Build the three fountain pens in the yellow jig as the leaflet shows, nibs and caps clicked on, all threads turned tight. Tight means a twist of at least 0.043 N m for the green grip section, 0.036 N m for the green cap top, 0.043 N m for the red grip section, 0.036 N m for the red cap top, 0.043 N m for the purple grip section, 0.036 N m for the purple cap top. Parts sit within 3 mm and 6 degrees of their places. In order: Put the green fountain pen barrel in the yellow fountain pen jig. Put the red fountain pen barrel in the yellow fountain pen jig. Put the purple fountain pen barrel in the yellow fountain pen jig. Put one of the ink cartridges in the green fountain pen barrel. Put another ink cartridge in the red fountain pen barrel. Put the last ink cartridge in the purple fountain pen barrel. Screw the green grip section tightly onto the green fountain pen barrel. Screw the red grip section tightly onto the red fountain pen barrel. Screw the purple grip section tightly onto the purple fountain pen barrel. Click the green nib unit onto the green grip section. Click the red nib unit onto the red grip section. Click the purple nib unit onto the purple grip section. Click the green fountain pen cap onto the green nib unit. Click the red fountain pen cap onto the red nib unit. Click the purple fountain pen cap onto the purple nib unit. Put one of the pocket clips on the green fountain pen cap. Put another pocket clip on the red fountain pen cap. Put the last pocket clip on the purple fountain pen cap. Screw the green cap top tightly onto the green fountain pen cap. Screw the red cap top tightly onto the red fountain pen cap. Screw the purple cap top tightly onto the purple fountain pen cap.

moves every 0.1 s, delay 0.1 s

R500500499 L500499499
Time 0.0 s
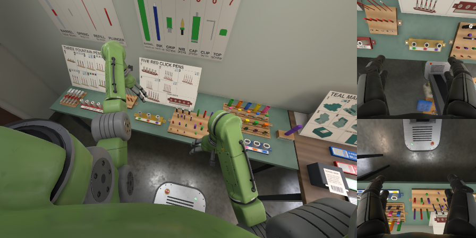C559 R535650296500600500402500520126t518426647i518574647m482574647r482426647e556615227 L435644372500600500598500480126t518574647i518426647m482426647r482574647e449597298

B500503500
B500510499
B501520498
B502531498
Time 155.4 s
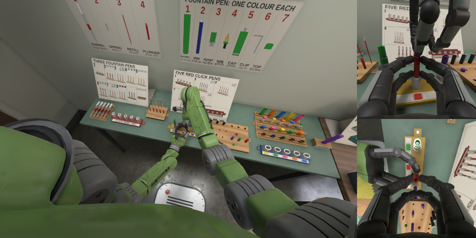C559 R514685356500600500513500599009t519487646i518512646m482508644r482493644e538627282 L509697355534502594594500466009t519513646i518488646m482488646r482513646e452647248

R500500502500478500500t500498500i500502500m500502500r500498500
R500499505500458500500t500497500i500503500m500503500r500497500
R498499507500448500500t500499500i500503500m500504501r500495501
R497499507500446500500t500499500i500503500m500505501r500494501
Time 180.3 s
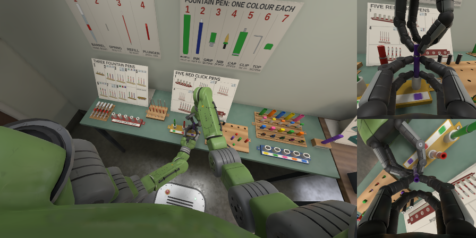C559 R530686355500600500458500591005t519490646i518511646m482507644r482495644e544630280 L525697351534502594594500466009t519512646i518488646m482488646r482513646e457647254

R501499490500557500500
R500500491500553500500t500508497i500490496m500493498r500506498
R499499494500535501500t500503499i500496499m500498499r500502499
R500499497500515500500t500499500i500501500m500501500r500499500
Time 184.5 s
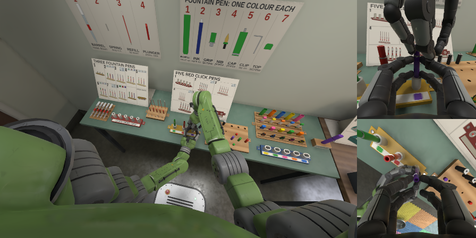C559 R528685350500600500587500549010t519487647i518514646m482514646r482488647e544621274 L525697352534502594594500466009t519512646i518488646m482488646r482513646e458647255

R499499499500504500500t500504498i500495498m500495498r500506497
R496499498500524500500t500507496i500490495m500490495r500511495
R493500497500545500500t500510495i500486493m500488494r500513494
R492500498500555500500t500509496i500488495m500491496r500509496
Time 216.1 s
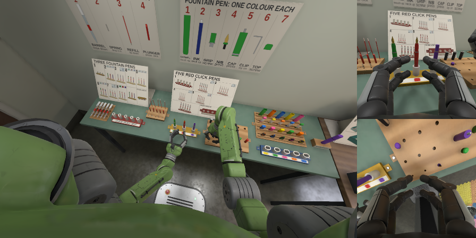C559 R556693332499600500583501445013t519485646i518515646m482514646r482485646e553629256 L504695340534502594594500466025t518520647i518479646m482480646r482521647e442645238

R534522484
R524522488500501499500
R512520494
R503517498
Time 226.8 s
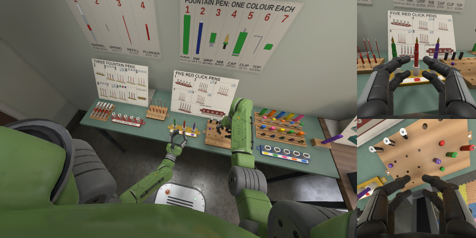C559 R573686338499600500583501445022t518481647i518519647m482520647r482481647e559625262 L504695340534502594594500466025t518520647i518479646m482480646r482521647e442645238

R548517488
R542517489
R529518492
R516520495
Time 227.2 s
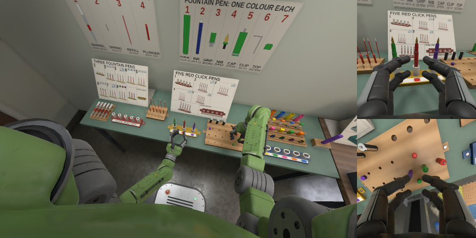C559 R593693334499600500583501445022t518481647i518519647m482520647r482481647e565626262 L504695340534502594594500466025t518520647i518479646m482480646r482521647e442645238

R506519498
R501517499
R499509500
R499504499
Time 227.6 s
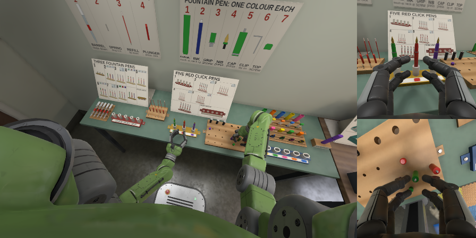C559 R598702333500600500583500445022t518481647i518519647m482520647r482481647e566628263 L504695340534502594594500466025t518520647i518479646m482480646r482521647e442645238

hold
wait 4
R499499500
hold
R499499499
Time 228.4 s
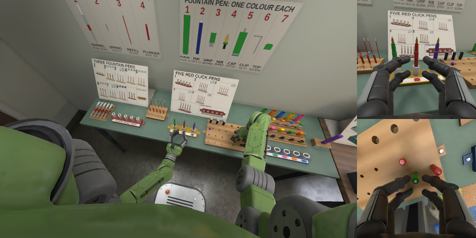C559 R598703333500600500583500445022t518481647i518519647m482520647r482481647e566629263 L504695340534502594594500466025t518520647i518479646m482480646r482521647e442645238

R499499499
hold
Rt500503500i500497500m500496500r500503500
R499500499t500505500i500494500m500494500r500505500
Rt500505500m500494500r500505500
R499500499t500505500i500494500m500494500r500505500
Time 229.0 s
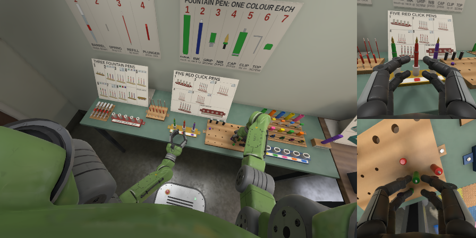C559 R597703333500600500583500445014t518485647i518515647m482515647r482485647e566629263 L504695340534502594594500466025t518520647i518479646m482480646r482521647e442645238

Rt500501499i500497499m500497499r500502499
Rt500504498i500492497m500493497r500506497
Rt500508496i500488494m500490495r500510495
R499498499t500509496i500487494m500490495r500511495
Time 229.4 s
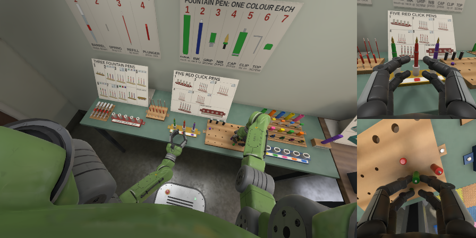C559 R597703333500600500583500445010t518486646i518513646m482507644r482491644e566629263 L504695340534502594594500466025t518520647i518479646m482480646r482521647e442645238

R499496499t500509496i500488495m500493497r500508497
R500495499t500509497r500506498
R500494500
R500494500
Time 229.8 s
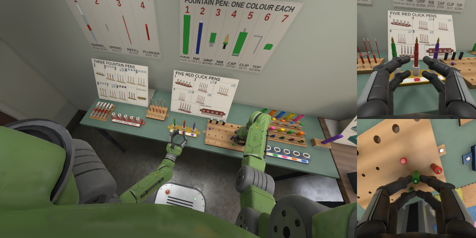C559 R597701333500600500583500445010t518486646i518512646m482506644r482493643e566628263 L504695340534502594594500466025t518520647i518479646m482480646r482521647e442645238

R499495499
R499497499
R500498499
hold
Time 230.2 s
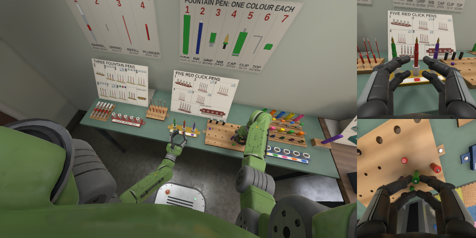C559 R597700333500600500583500445010t518486646i518512646m482506644r482493643e566628263 L504695340534502594594500466025t518520647i518479646m482480646r482521647e442645238

hold
R499491499
R499481500
R499468500
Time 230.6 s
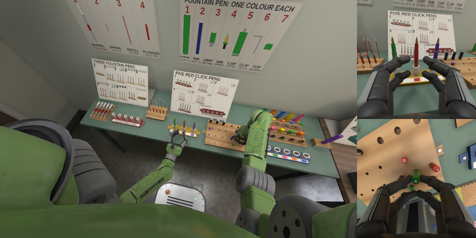C559 R597696333500600500583500445010t518486646i518512646m482506644r482493644e566627262 L504695340534502594594500466025t518520647i518479646m482480646r482521647e442645238

R496460499
R482458503
R466462507e490485501 Le500501500
R454473511
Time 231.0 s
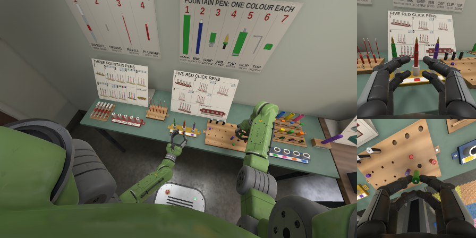C559 R592682334500600501583500445010t518486646i518512646m482506644r482493644e564624262 L504695340534502594594500466025t518520647i518479646m482480646r482521647e441645238

R446483512
R443489513
R443490512
R443490512
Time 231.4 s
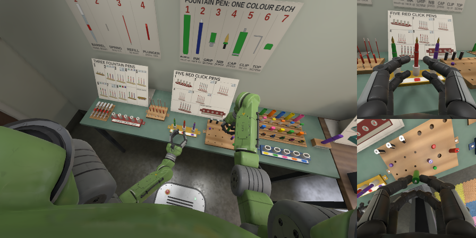C559 R567674339501600500583499445010t518486646i518512646m482506644r482493644e557620263 L504695340534502594594500466025t518520647i518479646m482480646r482521647e442645238

R444490512
R443490513
R444491512
R443491512
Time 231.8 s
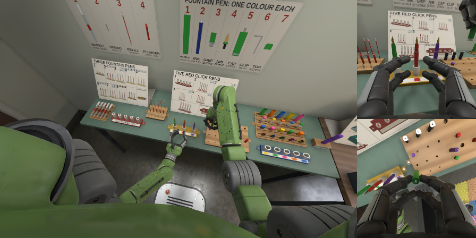C559 R542670345501600500583499445010t518486646i518512646m482506644r482493644e550618269 L504695340534502594594500466025t518520647i518479646m482480646r482521647e442645238

R444490512
R444490513
R444490512
R444490512
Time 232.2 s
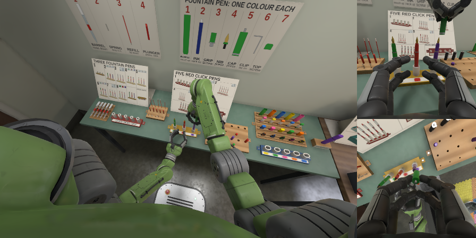C559 R518666350501600499583499445010t518486646i518512646m482506644r482493644e540615277 L504695340534502594594500466025t518520647i518479646m482480646r482521647e442645238

R445491512
R449493511
R455497510
R469504507
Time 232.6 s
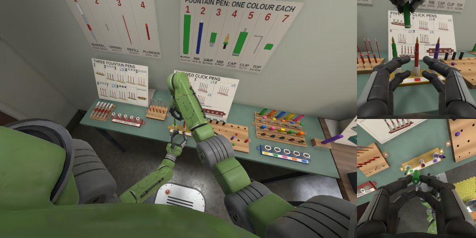C559 R498664354501600499583499445010t518486646i518512646m482506644r482493644e531611284 L504695340534502594594500466025t518520647i518479646m482480646r482521647e442645238

R482509504
R493508501
R500504499
hold
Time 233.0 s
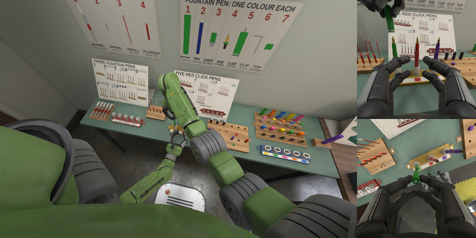C559 R491667355501600500583499445010t518486646i518512646m482506644r482493644e526609287 L504695340534502594594500466025t518520647i518479646m482480646r482521647e442645238

R501500499
hold
hold
R501500499
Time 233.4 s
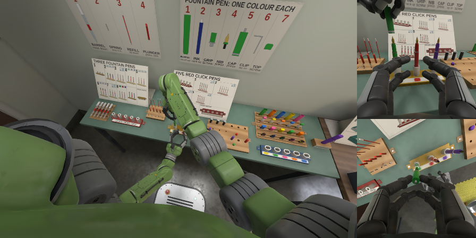C559 R491667356500600500583500445010t518486646i518512646m482506644r482493644e526609287 L504695340534502594594500466025t518520647i518479646m482480646r482521647e442645238

hold
hold
hold
R502499498
hold
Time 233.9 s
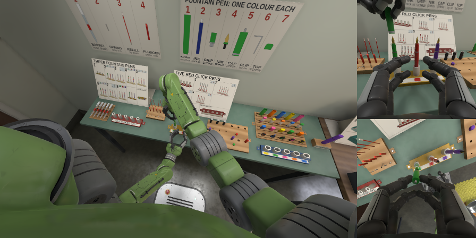C559 R491667355500600500583500445010t518486646i518512646m482506644r482493644e526610287 L504695340534502594594500466025t518520647i518479646m482480646r482521647e442645238

R502499498
hold
R501499499t500510496i500489496
hold
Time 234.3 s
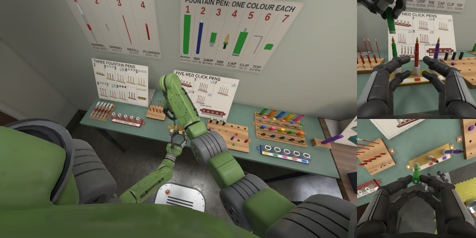C559 R491667355500600500583500445010t518486646i518512646m482506644r482493644e527610287 L504695340534502594594500466025t518520647i518479646m482480646r482521647e442645238

R501500499
R500502499
R500505499
R500510499
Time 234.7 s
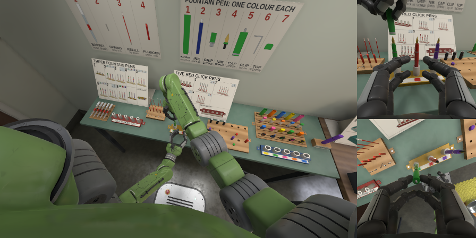C559 R491668355500600500583500445010t518487646i518513646m482506644r482493644e526610287 L504695340534502594594500466025t518520647i518479646m482480646r482521647e442645238

R501515498
R501517498
R501517498
R502515499
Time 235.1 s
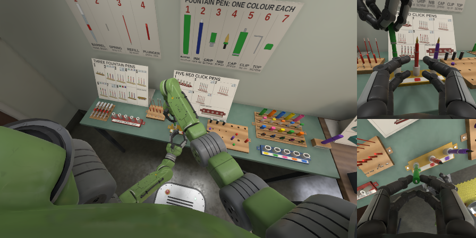C559 R491675355500600500583500445010t518487646i518513646m482506644r482493644e527612287 L504695340534502594594500466025t518520647i518479646m482480646r482521647e442645238

R502510499
R501504499
hold
hold
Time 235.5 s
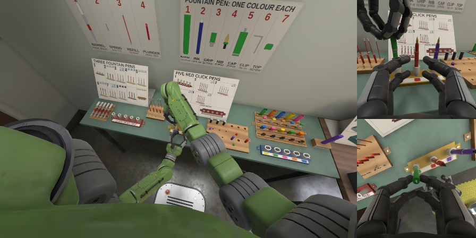C559 R492678355500600500583500445010t518487646i518513646m482506644r482493644e527614287 L504695340534502594594500466025t518520647i518479646m482480646r482521647e442645238

hold
R501500499t500517491i500476488m500483490r500517491
R501501499t500528483i500462475m500469478r500531479
Rt500533478i500455466m500463470r500537471
Rt500532479m500463471
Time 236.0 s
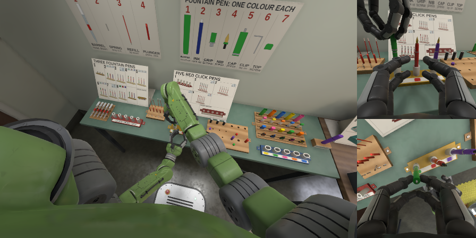C559 R492679355500600500583500445008t518489645i518513646m482505643r482495643e527614287 L504695340534502594594500466025t518520647i518479646m482480646r482521647e442645238

R501502498i500454466
R501505498t500531480
R501507499
R501509498
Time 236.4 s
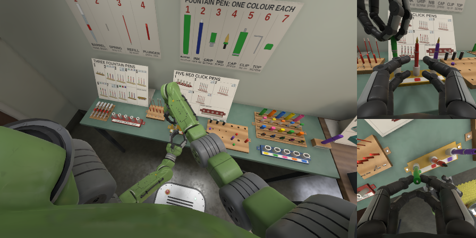C559 R491680356500600500583500445007t518489644i518513646m482504643r482495643e527614287 L504695340534502594594500466025t518520647i518479646m482480646r482521647e442645238

R502509498
R502507498
R502504498
R501500497
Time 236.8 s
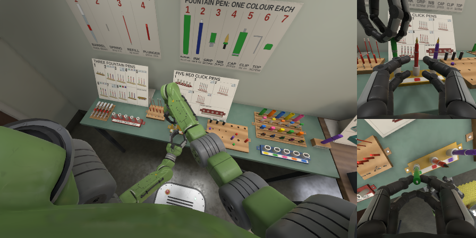C559 R491680356500600501583500445007t518489644i518513646m482504643r482495643e527614287 L504695341534502594594500466025t518520647i518479646m482480646r482521647e442645239

R501496498
R501494498
R501494499
R501496498
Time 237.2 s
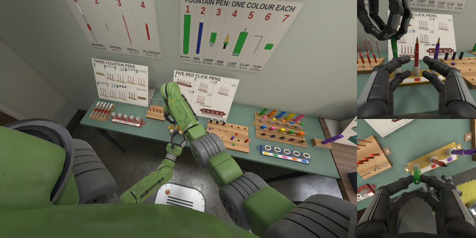C559 R492679355500600500583500445007t518489645i518513646m482504643r482495643e527614286 L504695340534502594594500466025t518520647i518479646m482480646r482521647e442645238

hold
hold
hold
hold
hold
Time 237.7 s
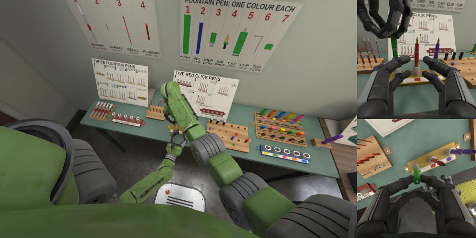C559 R492678355500600500583500445007t518489645i518513646m482504643r482495643e527614286 L504695340534502594594500466025t518520647i518479646m482480646r482521647e442645238

hold
R500500499
R500502499
R501503499
R501503499t500524486i500462476m500471480r500529480
Rt500509497i500486495m500489495r500511495
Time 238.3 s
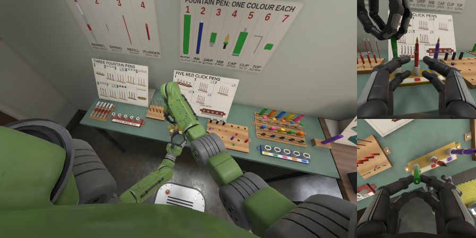C559 R492679355500600500583500445007t518489645i518513646m482504643r482495643e527614287 L504695340534502594594500466025t518520647i518479646m482480646r482521647e442645238

R501500498500499500500t500499500i500500501m500500501r500500501
R501500498t500499500i500501500m500501500r500499500
R501500498500499501500t500499499i500501499m500501499r500499499
R501500499t500499499i500502499m500501499r500499499
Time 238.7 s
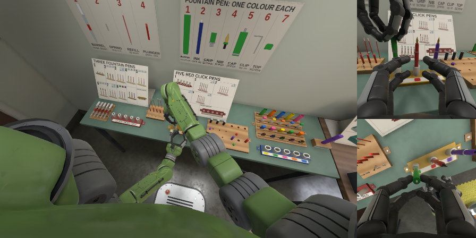C559 R492679355500600500584500446012t518486645i518515647m482507644r482493644e527614287 L504695340534502594594500466025t518520647i518479646m482480646r482521647e442645238

R501498499t500497499i500503499m500502499r500497499
R501491499t500497500i500503500m500502500r500498500
R502482499m500506501r500495501
R510472497t500499501m500508502r500493502
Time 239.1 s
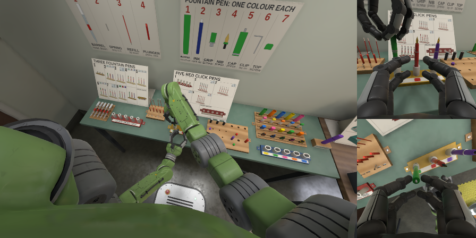C559 R492678355500600500584500446017t518484644i518517646m482508643r482491643e527614286 L504695340534502594594500466025t518520647i518479646m482480646r482521647e442645238

R521469494t500498502i500501501m500508503r500492503
R537481490m500506502
R551498487i500501500m500504501r500496501
R558509486t500499500r500498501
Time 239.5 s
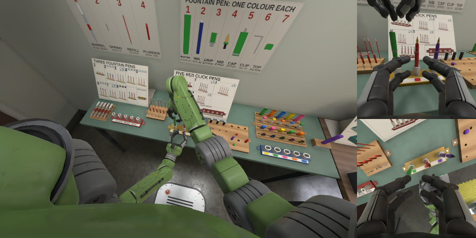C559 R503668353499600501584501446021t518481646i518519647m482517646r482483646e535615281 L504695340534502594594500466025t518520647i518479646m482480646r482521647e442645238

R558513486499501499500
R558515485
R558514485
R557514486500500499500
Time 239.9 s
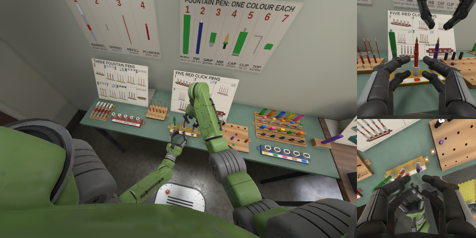C559 R528673348499600500584501445023t518481646i518519646m482519646r482481647e546621272 L504695340534502594594500466025t518520647i518479646m482480646r482521647e442645238

R557514486
R557514486
R557514486m500501501
R557514486
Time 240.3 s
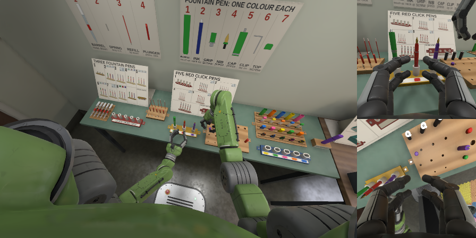C559 R549679343499600500584501445023t518481646i518519646m482519646r482481647e552624266 L504695340534502594594500466025t518520647i518479646m482480646r482521647e442645238

R557514485
R556514486500501499500e515501493
R557514486e515500496
R557513486e516501499
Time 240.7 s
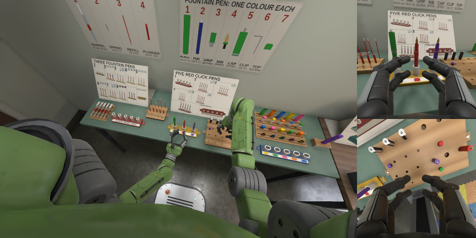C559 R577686337499600500583501444023t518481646i518519646m482520647r482481647e561626262 L504695340534502594594500466025t518520647i518479646m482480646r482521647e442645238

R556514486e517502501
R553514487e517500503
R549514488
R536517491500501499500
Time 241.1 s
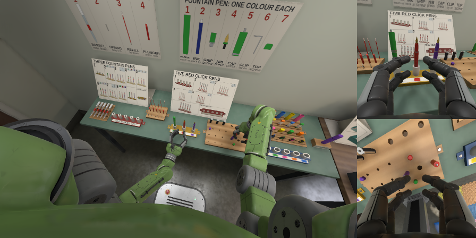C559 R597691333499600500583501444023t518481646i518519646m482520647r482481647e566625263 L504695340534502594594500466025t518520647i518479646m482480646r482521647e442645238

R521520494
R509520497
R501517499
R499511500
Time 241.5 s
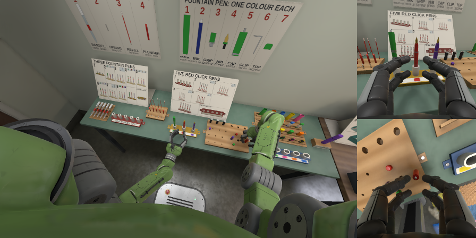C559 R608700330499600500583501444023t518481646i518519646m482520647r482481647e570627264 L504695340534502594594500466025t518520647i518479646m482480646r482521647e441645238

hold
hold
R499499499
hold
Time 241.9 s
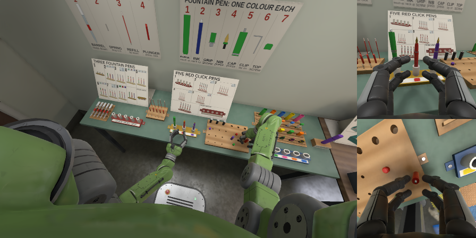C559 R609703331500600500583500444023t518481646i518519646m482520647r482481647e571627265 L504695340534502594594500466025t518520647i518479646m482480646r482521647e441645238

hold
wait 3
R498499500
hold
hold
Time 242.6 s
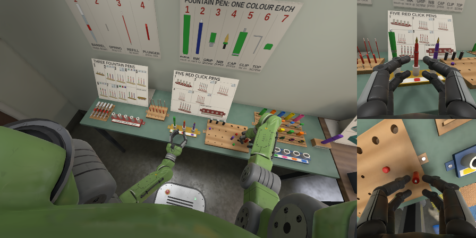C559 R608703331500600500583500444023t518481646i518519646m482520647r482481647e570628265 L504695340534502594594500466025t518520647i518479646m482480646r482521647e441645238

hold
R499500499t500504500i500495500m500494500r500506500
R498501499
Rt500504500m500494499r500506499
Rt500504500i500495500m500494499r500505499
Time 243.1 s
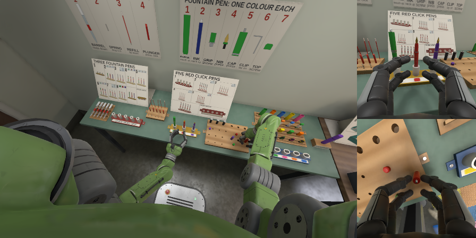C559 R608703331500600500583500444015t518484646i518516646m482515647r482486647e570628265 L504695340534502594594500466025t518520647i518479646m482480646r482521647e441645238

Rt500504500i500495500m500496500r500503500
Rt500501499i500498499m500498499r500502499
R500498499t500504498i500493497m500495498r500506498
R500496499t500507496i500488494m500490495r500510495
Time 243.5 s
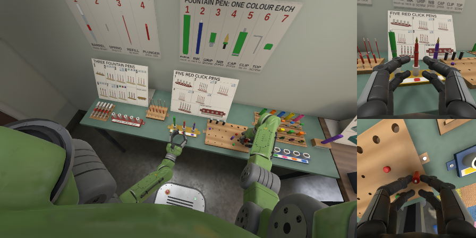C559 R608703331500600500583500444012t519486646i518514647m482511646r482490646e570628265 L504695340534502594594500466025t518520647i518479646m482480646r482521647e441645238

R500494500t500508497i500488495m500490496r500510496
R499494500t500509497i500488495m500492497
R499494499r500507497
R499495499
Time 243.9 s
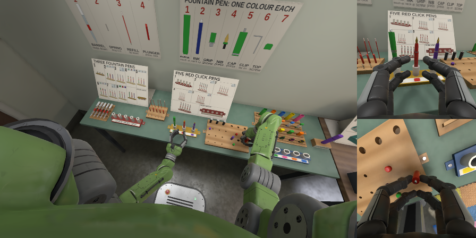C559 R608701331500600500583500444010t519487646i518513646m482506644r482494644e570627264 L504695340534502594594500466025t518520647i518479646m482480646r482521647e441645238

hold
hold
hold
R498491500
R495482500
